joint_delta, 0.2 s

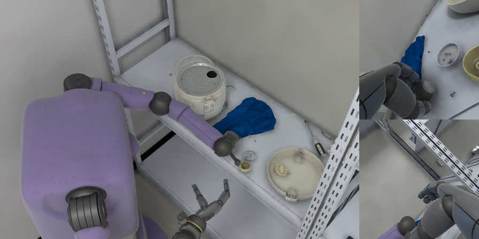R joints 5 37 8 131 83 -38 57, 448 -216 242, 17 99 0, 98 -17 8, 83, tips 17 -11 104, 26 92 107, 7 92 107. L joints 82 -10 -94 44 42 -101 91, 598 63 22, -15 28 -95, -74 -67 -8, 24, tips 17 -20 105, 26 -59 106, 7 -59 106. Torso joints 353. Camera 282 -862 1445, 8 61 -79, 98 -20 -6

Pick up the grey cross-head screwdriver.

L500500500500500500500485t504466485i500524488m500514495
